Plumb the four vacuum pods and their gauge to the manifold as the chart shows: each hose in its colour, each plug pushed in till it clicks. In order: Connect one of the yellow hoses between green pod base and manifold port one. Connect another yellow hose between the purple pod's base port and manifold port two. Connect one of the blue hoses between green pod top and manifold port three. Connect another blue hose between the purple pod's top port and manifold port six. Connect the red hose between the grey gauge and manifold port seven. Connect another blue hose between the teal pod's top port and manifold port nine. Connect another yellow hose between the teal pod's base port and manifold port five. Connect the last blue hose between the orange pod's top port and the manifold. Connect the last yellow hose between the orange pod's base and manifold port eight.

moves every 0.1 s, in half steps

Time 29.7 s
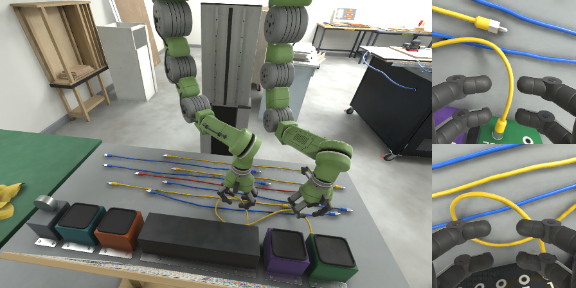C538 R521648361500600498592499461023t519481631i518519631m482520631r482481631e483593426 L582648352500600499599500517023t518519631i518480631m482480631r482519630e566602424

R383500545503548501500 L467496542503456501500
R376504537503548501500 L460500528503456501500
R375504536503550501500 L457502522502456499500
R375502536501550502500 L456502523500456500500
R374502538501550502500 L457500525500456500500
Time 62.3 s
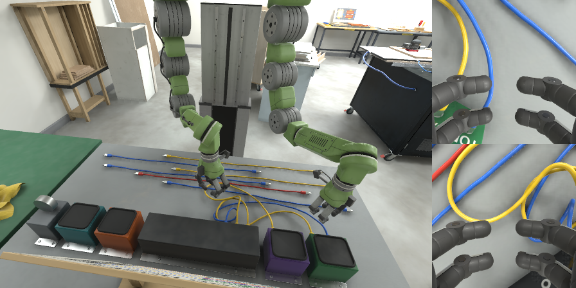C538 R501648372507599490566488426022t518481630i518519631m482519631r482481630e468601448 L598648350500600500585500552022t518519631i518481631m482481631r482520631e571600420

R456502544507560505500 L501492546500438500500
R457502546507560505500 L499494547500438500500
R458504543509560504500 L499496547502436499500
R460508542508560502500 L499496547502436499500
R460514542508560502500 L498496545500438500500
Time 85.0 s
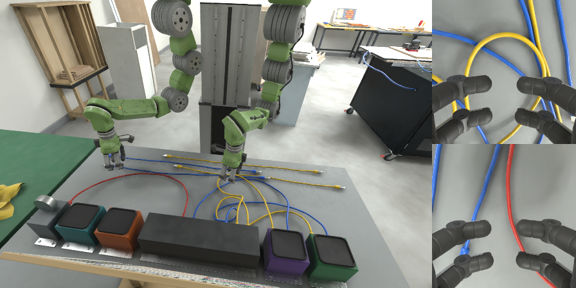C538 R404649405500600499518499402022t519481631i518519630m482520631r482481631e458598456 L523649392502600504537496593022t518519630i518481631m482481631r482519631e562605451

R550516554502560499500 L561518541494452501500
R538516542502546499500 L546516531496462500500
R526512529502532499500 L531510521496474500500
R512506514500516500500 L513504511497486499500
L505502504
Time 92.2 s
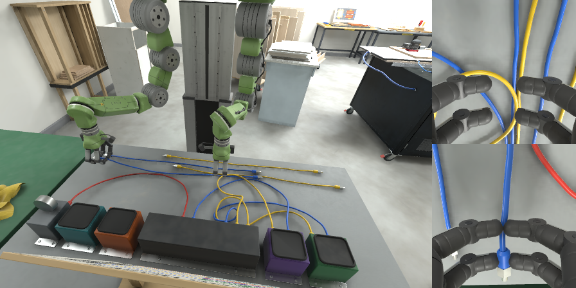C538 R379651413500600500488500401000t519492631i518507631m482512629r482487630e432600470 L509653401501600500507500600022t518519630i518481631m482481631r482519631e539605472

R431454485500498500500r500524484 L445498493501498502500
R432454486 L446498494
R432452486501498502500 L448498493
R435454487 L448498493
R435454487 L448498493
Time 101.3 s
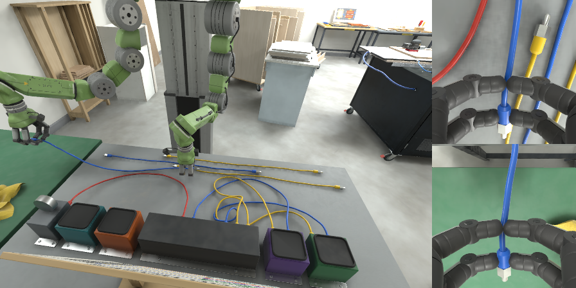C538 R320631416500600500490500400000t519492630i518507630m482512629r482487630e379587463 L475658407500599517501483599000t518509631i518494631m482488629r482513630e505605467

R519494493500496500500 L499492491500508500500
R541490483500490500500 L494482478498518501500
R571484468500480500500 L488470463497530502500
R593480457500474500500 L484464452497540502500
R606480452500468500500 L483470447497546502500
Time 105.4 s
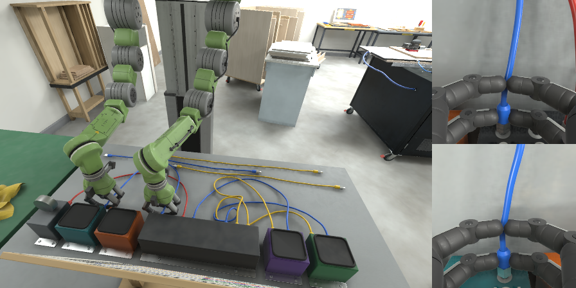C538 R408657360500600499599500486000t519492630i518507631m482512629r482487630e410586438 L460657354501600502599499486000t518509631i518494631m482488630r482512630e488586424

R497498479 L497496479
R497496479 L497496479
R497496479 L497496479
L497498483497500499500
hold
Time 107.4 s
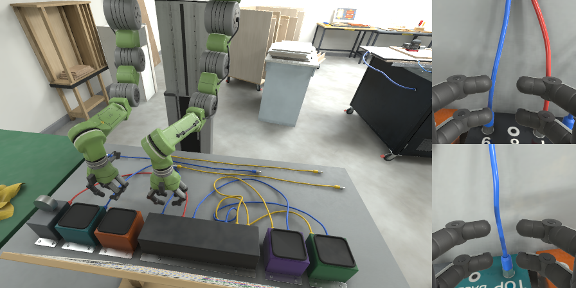C538 R410651367499600498597500475023t519480631i518520631m482519630r482481631e410589446 L464650360501600500600499495022t518519630i518481631m482481631r482520630e492592433

R528482588502548499500 L592484583502458499500
R530490580502552499500 L608494571502450499500
R531500572502554499500 L616500560502446499500
R529504569502556499500 L620504555502444499500
R529504569502556499500 L619504554502442499500
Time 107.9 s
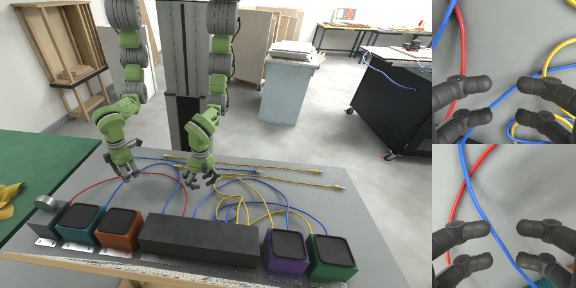C538 R418648389499600498572499430023t519480631i518520631m482519630r482481631e412596465 L495648380500600500590500543022t518519630i518481631m482481631r482520630e504601453

R529502569503556501500 L618504556502442499500
R530500571502554499500 L619502558502444499500
R530500571502554499500 L622502559501444497500
R530502571502554499500 L621502557501444497500
R529504569502554499500 L619502558501444497500
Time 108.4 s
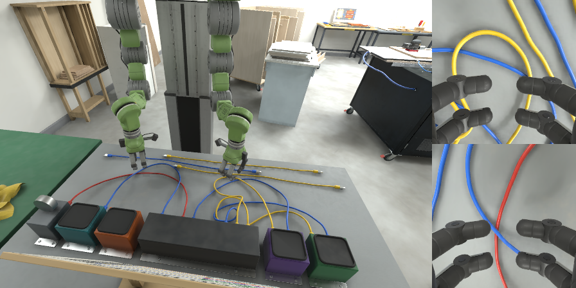C538 R426649407499600499529500404023t519480631i518520631m482519630r482481631e412599480 L525649395499600500558501581022t518519630i518481631m482481631r482520630e510603467

R526506566502554499500 L615504556501444497500
R526508566502552499500 L612506553502446496500
R524512562501550497500 L599512547503452498500
R524516558501548497500 L581516541501460497500
R517514546500538500500 L559514530501470497500
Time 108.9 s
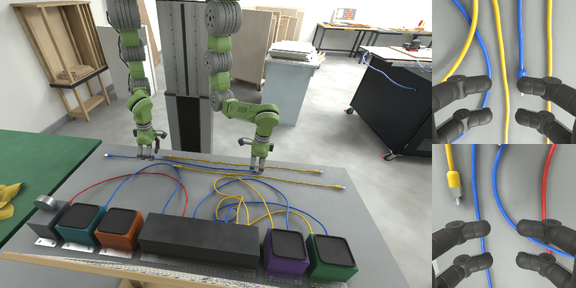C538 R432652423500600500484500401023t519480631i518520631m482519630r482481631e408601494 L550651407499600500520500598022t518519630i518481631m482481631r482520630e511604471

R512508532500524500500 L539510519501480497500
R506504518502512499500 L519506510
hold
hold
hold
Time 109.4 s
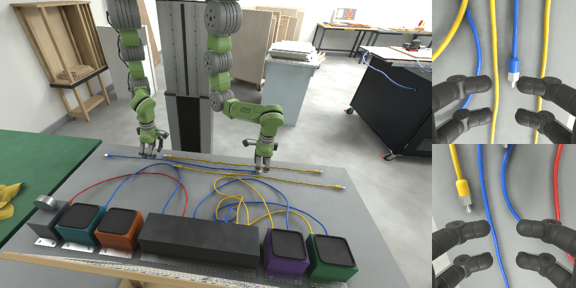C538 R433652426500600501476501403023t519480631i518520631m482519630r482481631e407601497 L554653409500600501514499599022t518519630i518481631m482481631r482520630e511604471

hold
hold
L499498503
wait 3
B501506500
B502515500
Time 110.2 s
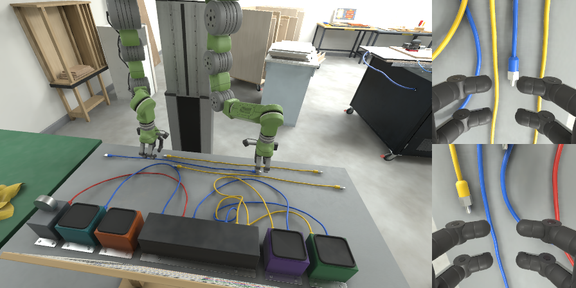C538 R434652425500600501477501403023t519480631i518520631m482519630r482481631e408601496 L555652408501600501514499599022t518519630i518481631m482481631r482520630e512604470

B503527500
B504537500
B505546500
L507504500 B506552500
B507557500
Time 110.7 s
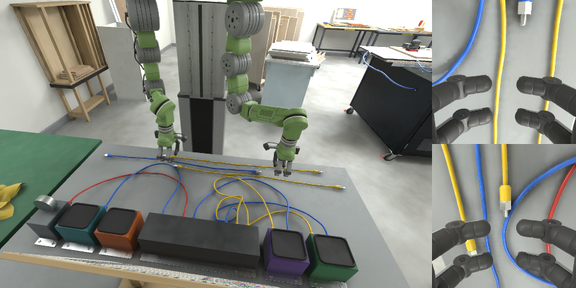C538 R454652421500600501477501403023t519480631i518520631m482519630r482481631e427601491 L574653404500600501514499599022t518519630i518481631m482481631r482520630e531604466

B507558499
L498498501 B507557499
B507554500
R497500502 B506549500
B505541500
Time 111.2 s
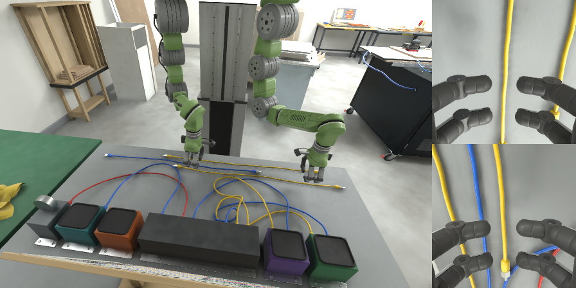C538 R484653413499600501476501403023t519480631i518520631m482519630r482481631e455601484 L605653395500600501514499599022t518519630i518481631m482481631r482520630e559604458

B503532500
B502522500
B501511500
hold
hold
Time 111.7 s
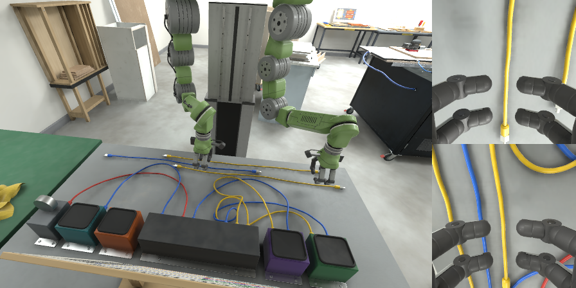C538 R491653411500600501476501403023t519480631i518520631m482519630r482481631e465601482 L612653394500600501514499599022t518519630i518481631m482481631r482520630e569604456

hold
hold
hold
hold
hold
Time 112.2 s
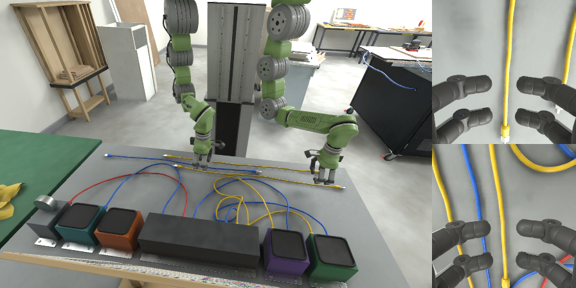C538 R491653411500600501476501403023t519480631i518520631m482519630r482481631e465601482 L612653394500600501514499599022t518519630i518481631m482481631r482520630e569604456

hold
hold
R485504506 L505504501
R473512509 L519510501
R454520513 L534520499
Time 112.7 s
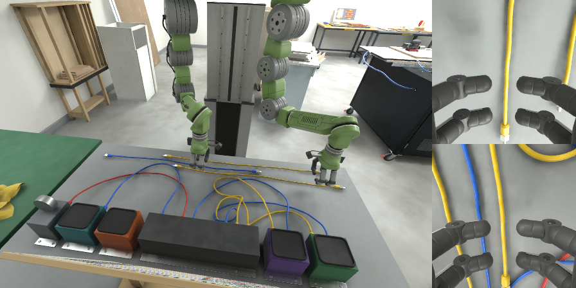C538 R487654412500600501477501403023t519480631i518520631m482519630r482481631e465601484 L614654394500600501514499599022t518519630i518481631m482481631r482520630e570604455

R438528517502500499500 L546526499498498501500
R433532520 L547530498
R437534518 L546532499
R453536515500500500500 L534534499
R469534511t500504499i500497500m500498500r500503500 L523532500t500498500i500503500m500503500r500497500
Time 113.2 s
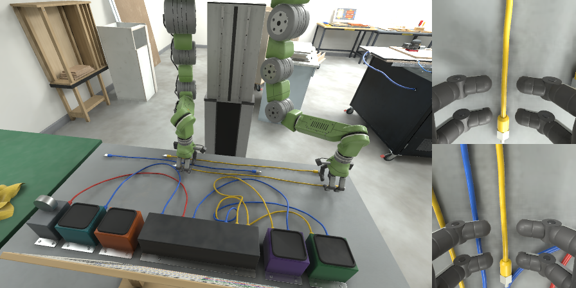C538 R473663416501600502477502403023t519481631i518519631m482519630r482481631e467601491 L625663393499600500513500599022t518519630i518481631m482481631r482519630e575604450

R484526505t500506499i500495500m500495500r500505500 L512524500t500496500i500505500m500505500r500495500
R494514501t500505500i500495500r500505500 L503514501t500496500i500505500m500505500
R499506503t500503500i500495500m500495500r500505500 Lt500497500i500506500m500505500r500495500
Rt500502500i500495500m500495500r500505500 L499500503499500498500t500497500i500506500m500505500r500495500
Rt500502500i500495500m500495500r500505500 Lt500497500i500506500m500505500r500495500
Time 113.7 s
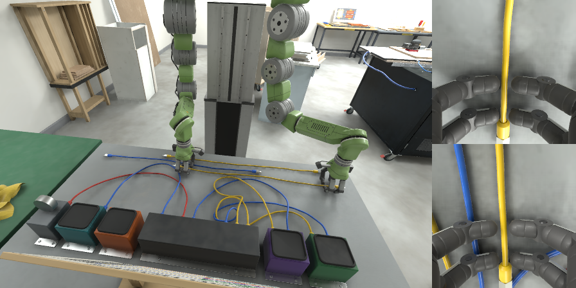C538 R472666416501600502477502403009t519487630i518512631m482513630r482488631e468601492 L627666393500600500513500599008t519513630i518489631m482489631r482512631e575604450

Rt500503500i500495500m500495500r500505500 Lt500497500i500506499m500505500r500495500
R498500501t500504500i500495500m500495500r500505500 Lt500496500i500506499m500505500r500495500
Rt500504500i500495500m500495500r500506500 Lt500496500i500505500m500506500r500495500
Rt500504500i500494500m500494500r500506499 Lt500495500i500506499m500506499r500494499
Rt500505499i500494499m500494499r500501499 Lt500497500i500502499m500502499r500499499
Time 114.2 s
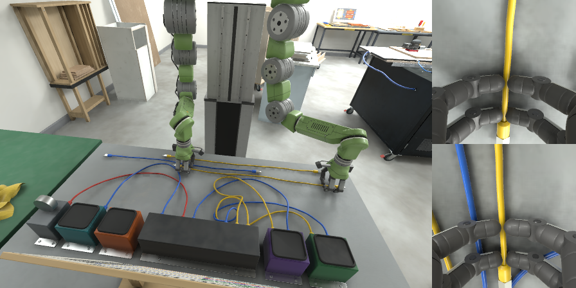C538 R472666416501600502476502403002t519490632i518508633m482509632r482491632e468601492 L627666393500600500513500599002t519510632i518492633m482492632r482510632e575604450

Rt500502498i500497498m500497498r500503498 Lt500493495i500512492m500512492r500488493
Rt500508494i500488491m500488492r500514492 Lt500487490i500521484m500521485r500479486
R499496503t500514489i500479484m500480485r500523484 L498494501t500483486i500527478m500527479r500473480
R501490502t500518486i500474479m500475480r500527479 L497488502r500474480
R504476500t500516489i500476482m500477483r500525482 L494474501t500485489i500524482m500524482r500477483
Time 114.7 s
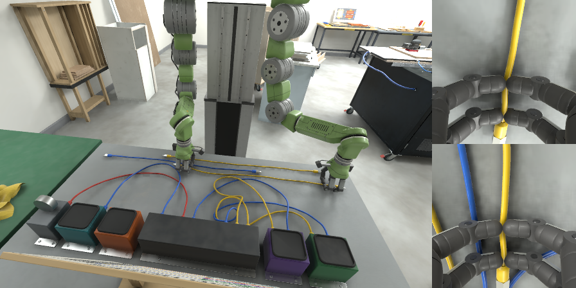C538 R472664416501600502477502403000t519492631i518507631m482507631r482491631e467601492 L626664393500600500513500599000t519509631i518494631m482492631r482508631e575604450

R508466498t500512492i500481488m500482488r500519488 L489464502t500488492i500519487m500519487r500482488
R508466498t500508495i500486492m500487493r500514492 L488464503t500492494i500514491m500514491r500487492
R506474499 L490474503
R504484500r500515491 L495486503t500491494m500515491
R503494501m500487491 L498494501
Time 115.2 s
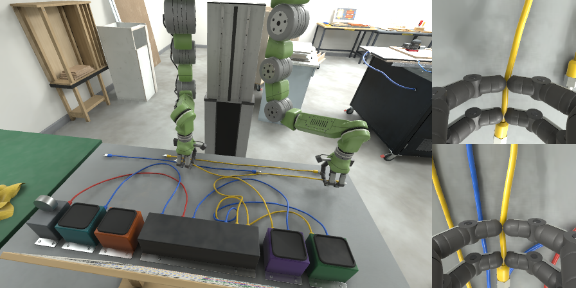C538 R474658415501600502477502403000t519491631i518507632m482508632r482491632e467600491 L624658393500600500513500599000t519510631i518494632m482492632r482508631e574604451

hold
hold
hold
hold
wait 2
R489490497500496500500 L483486498500504500500
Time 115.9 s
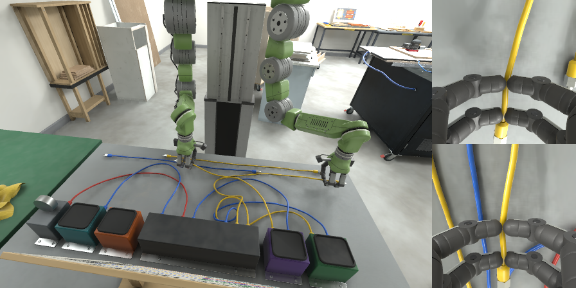C538 R474658415501600502477502403000t519491631i518507632m482508631r482491632e467600491 L624658393500600500513500599000t519510631i518494632m482492632r482508631e574604451

R476482491500490500500 L465468495498508501500
R458470483500482500500 L439446491498514501500
R443464478500474500500 L418428485497520502500t500490494i500515490m500516490r500485491
R434468474500466500500t500510493i500485490m500486490r500516490 L405420484497524502500t500488493i500517488m500518488r500483489
R432480470498462501500t500511492i500482488m500483489r500519488 L402420483497526502500t500487491i500519486m500520486r500481487
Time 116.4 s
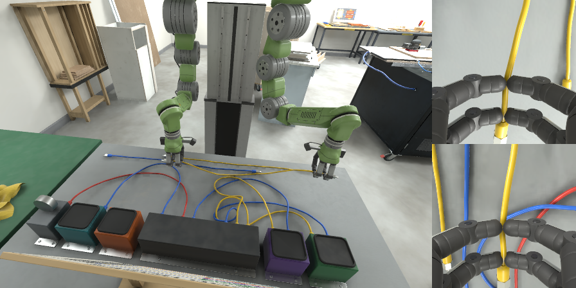C538 R461651409501600502499502400000t519491631i518507631m482508631r482491632e470600485 L605641389500600497529503596000t519510631i518494632m482492631r482508631e570603454

R428492468498458501500t500513491i500480486m500481487r500521486 L398430483498526504500t500485490i500522484m500523484r500479485
R428498468498456501500t500514490i500478484m500479485r500523484 L394444481498530504500t500484489i500524482m500525482r500477483
R428500468501456502500t500516488i500476482m500477482r500525482 L387466480498534504500t500483487i500525479m500526479r500475480
R428500468499456503500t500517486i500474479m500475480r500527479 L380484480496538505500
R428498468498456501500t500517487i500474480 L376496477497540506500m500526480
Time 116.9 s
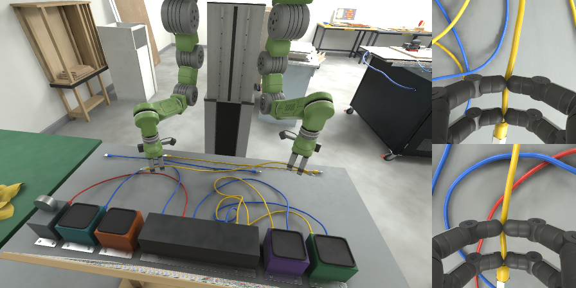C538 R442650400500600501538501407000t519492631i518507631m482507631r482492631e468599472 L576631383497600495556506583000t519509631i518494631m482492631r482508631e567600456

R429498469498456501500 L374500478497542506500r500475481
R428498468498456501500r500526480 L374500478495542507500
R428500468498456501500 L374500478496540509500
R428500468498456501500 L376506477498540508500
R429500469499456503500 L377516479498542508500
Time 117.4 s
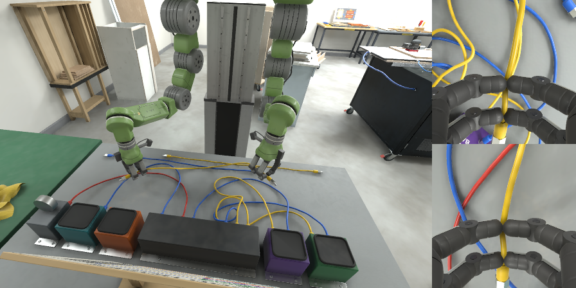C538 R425651392501600501568500427000t519492631i518507631m482507631r482492631e461597459 L547632377491599495579510560000t519509631i518494631m482492631r482508631e565601450

R429498469499456503500 L381530479498542508500
R431498468498456501500 L386542478498540508500
R431498468500456500500 L386550478496540509500
R432500470500456500500 L388554479496540509500
R442506469498460501500 L392552477498540508500
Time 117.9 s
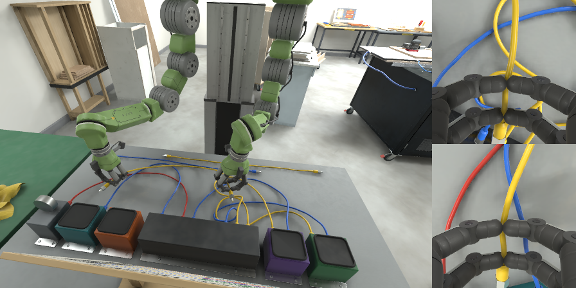C538 R405651382501600501593500463000t519492631i518507631m482507631r482492631e450592446 L514645371484599499596516524000t519509631i518494631m482492631r482508631e557602440

R454514469498464501500 L400552475498538508500
R466520469498466501500 L419548468498534508500
R474522471498470501500 L439544463500530507500
R482520478498478501500 L462532467500522507500
R491514484498486501500 L480522474499514505500
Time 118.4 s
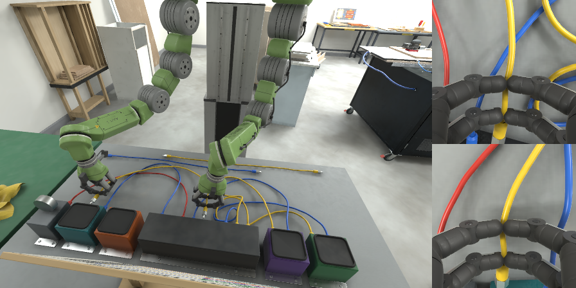C538 R396657374501600501599499488000t519492631i518507631m482507631r482492631e442588437 L496656362480598504598520499000t519509631i518495631m482492631r482508631e548597428

L492510486
R503498501t500516488i500476482m500477482r500524482
Rt500512492i500481488m500482488r500519488 Lt500484489i500523482m500524482r500477483
R502498503498500501500t500508494i500486492m500487492r500514492 Lt500488492i500518487m500519487r500482488
R501498502t500509494 Lt500491495i500513492m500514492r500487493
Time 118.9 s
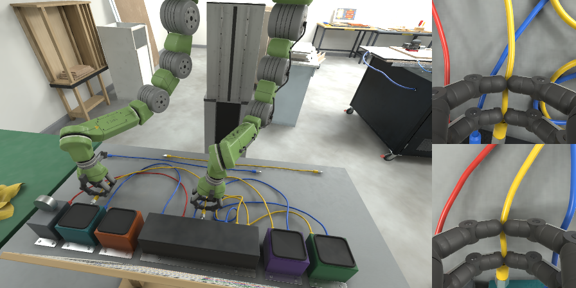C538 R396658374500600500599500490000t519491632i518507631m482507632r482491632e442588436 L495657361479598503598521497000t519510631i518494631m482492632r482508631e547596426

Lm500515491
Rr500515491 Lr500487492
L504498500
R505496501
L505498501
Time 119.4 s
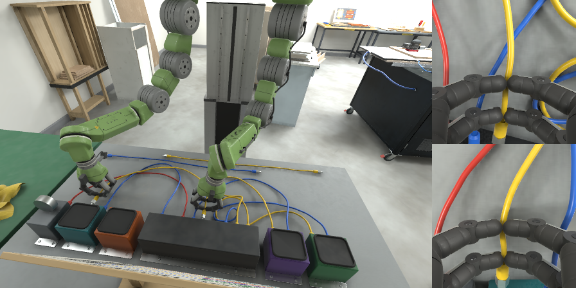C538 R396658374500600500599500490000t519491632i518507632m482507632r482491632e442588437 L496657361479598503598521497000t519510632i518494632m482492632r482508631e547596426

hold
hold
hold
hold
hold
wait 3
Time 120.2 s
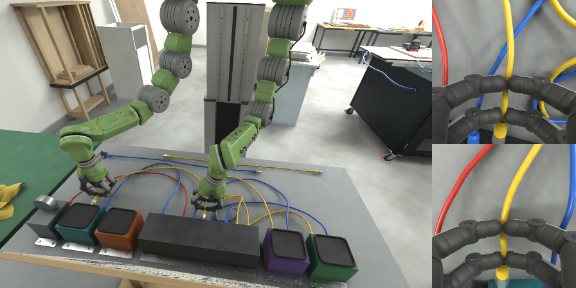C538 R396657374500600500599500490000t519491632i518507632m482507632r482491632e442588436 L496657361479598503598521497000t519510632i518494632m482492632r482508631e547597426

hold
R502498496500498500500 L502500496
R502496487498496501500 L503500489500498500500
R503496477497496502500 L502500480500496500500
R504496475497496502500 L502498476500496500500
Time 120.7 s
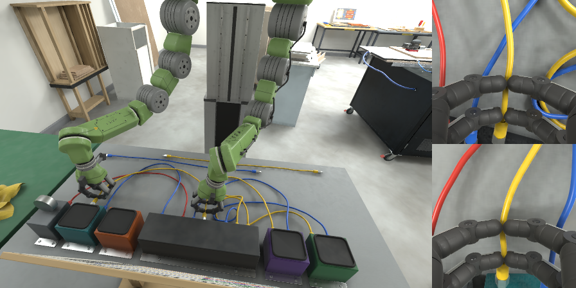C538 R397657370500600498600500492000t519491632i518507632m482507632r482491632e441587435 L496657358479598503598521499000t519510632i518494632m482492632r482508631e546595424

R502496476497496502500 L503498477
R500496479 L501498481
R502498483 L500498484
R499496482 L499496482t500490493i500515490m500516490r500485491
R500496479t500511492i500483489m500484489r500517489 L500496479t500488492i500517488m500519488r500483489
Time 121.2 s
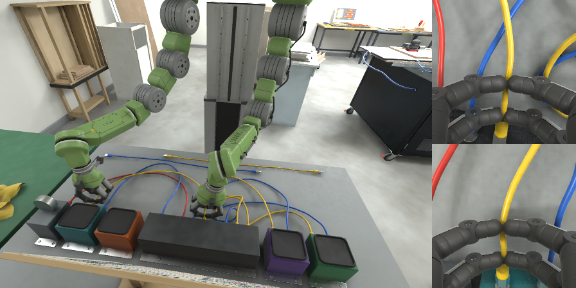C538 R396657366499600497600500493000t519491632i518507631m482507632r482491632e440585431 L496658354480598504598520499000t519510632i518494632m482492632r482508631e545593420

R499496478t500513491i500481487m500482487r500520487 L500498477t500486491i500519486m500521486r500481487
R499496478t500514490i500479485m500480485r500522485 L499496475t500485489i500521483m500523483r500479484
R499496478t500516488i500477483m500478482r500524483 L500496477t500484488i500523481m500525481r500477482
Rt500517487i500475481m500476481r500526481 Lt500482487i500525479m500527479r500475480
Rt500517486i500474479m500475479r500526479 L500498484
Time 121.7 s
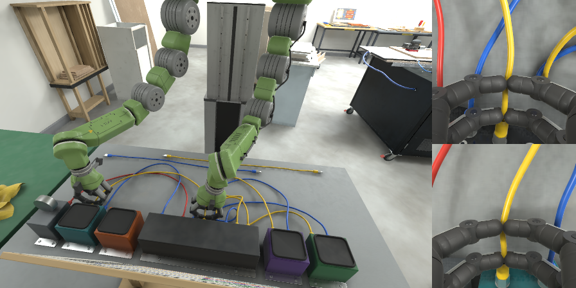C538 R396657364499600497600500493000t519492632i518507631m482507632r482492631e439583428 L496657352479598503598521499000t519509631i518495631m482492632r482508631e544591417

Ri500474480r500526480 L499498482
hold
Rm500475480
Lt500483487i500524480m500526480r500475481
R498496485t499511491i500482487m500483487r500518487 L500498484t500489491i500517486m500518486r500482487
R500496488t499499496i500498495m500499495r500502495 L502498487t500500497i500500496m500502495r500498496
R500496493t500490499i500511499m500510499r500491499 L499498491t500509499i500488499m500490498r500509499
R501496497t500489500i500513500m500512499r500489500 L500498496t500510500i500486500m500488499r500512500
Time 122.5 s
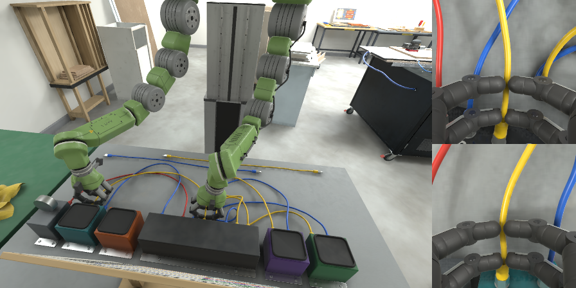C538 R396658364500600497600500493005t518488629i518509629m482510630r482490629e439584429 L496658352480598503598520499005t519512630i518492629m482491630r482510629e544592418

R500494500t500490501i500513501m500512501r500488501 L501496502t499509501i500487501m500488501r500512501
R501496506t500497501i500505501m500505501r500491501 L502496508t500503501i500494501m500489502r500506501
R501494509r500492501 L504496514i500499500m500497501r500501500
R504490514502502499500t500501500r500500501 L504490514t500499500r500499500
R502476520500504500500i500499500r500503500 L508478518500498500500m500502500
